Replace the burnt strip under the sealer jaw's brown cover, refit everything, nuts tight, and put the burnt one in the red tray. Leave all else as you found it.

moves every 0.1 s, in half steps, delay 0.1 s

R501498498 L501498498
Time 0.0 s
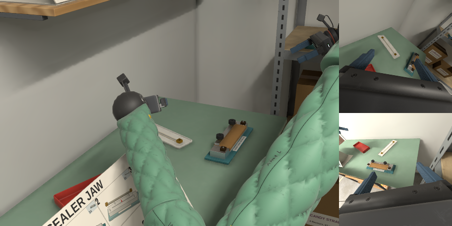C525 R618623631412548505505499600110e756642552 L480629535511538592598478497110e516631368

R501492498 L501492498
R501476498e496482507 L501476498e497484508
R501460498e494464506 L501460498e499466506
R502452497e495454504 L502452497e499454506
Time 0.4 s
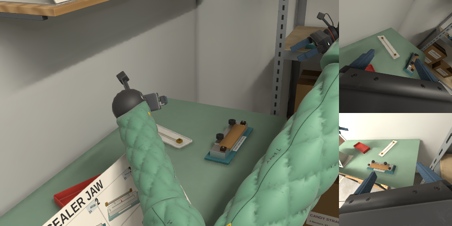C525 R617619631412548505505499600110e756638553 L480624535511538592598478497110e516628368

R502460497e496458502 L504460498e500460507
R503470499e495470504 L502468497e500472507
L501486498
R501496498
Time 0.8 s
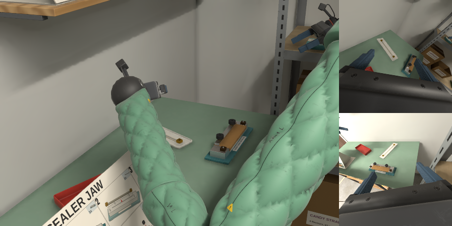C525 R618613631412548505505499600110e756632552 L480618535512538592598478497110e516621368

hold
hold
hold
B501502503
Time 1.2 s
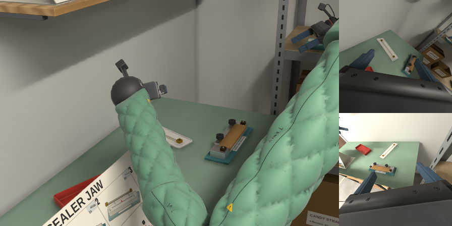C525 R617613631412548505505499600110e756632552 L480619535512538592597478497110e516622368

B504508513
B509519529
B513530546
B516538558
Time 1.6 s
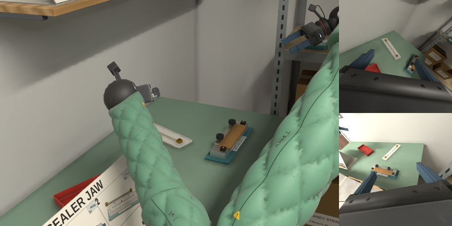C525 R598613626412548498498499600110e740632558 L468618520504539592598478504110e515621355

B519543567
B519544569
B518542565
B516536556
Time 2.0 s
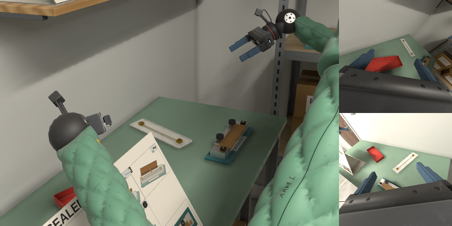C525 R546613603414548482479499598110e701632564 L439619475487538591595477523110e518621323

B512527542
B507516525
hold
hold
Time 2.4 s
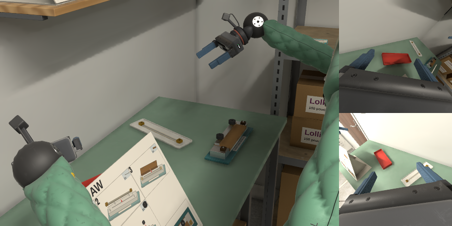C525 R527613591416548475471499596110e685632565 L431619454480538590593478530110e521621310

hold
hold
hold
hold
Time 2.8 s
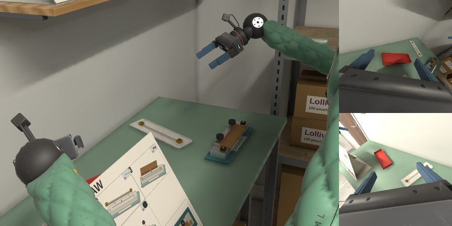C525 R527613592416548475471499596110e684632565 L431619455480538590593478530110e521622310

hold
hold
hold
hold
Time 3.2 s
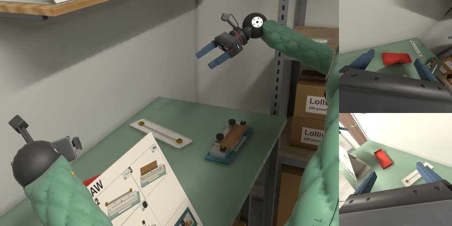C525 R527613592416548475471499596110e684632565 L431619455480538590593478530110e521621310

R511514504504498492460
R517532509508498484460
R528552513513496475460
R535564516518494468460
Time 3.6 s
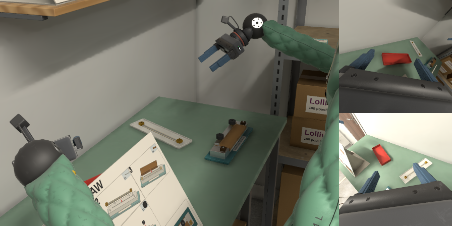C525 R530619594422558476469497595072e687628569 L431619455480538590593478530110e521622310

R542574521520494464469
R544576521520494461500
R544576521519492460500
R544574521519490460500
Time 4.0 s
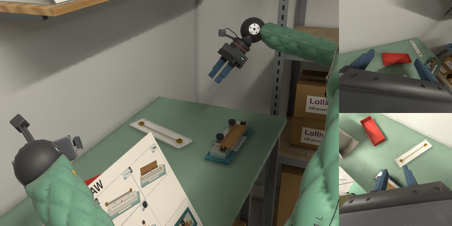C525 R539636598442579483463493593041e691618579 L431619455480538590593478530110e521621310

R544574521519490460500
R546576523518490458500
R544572521516492459500
R546572523516490459500
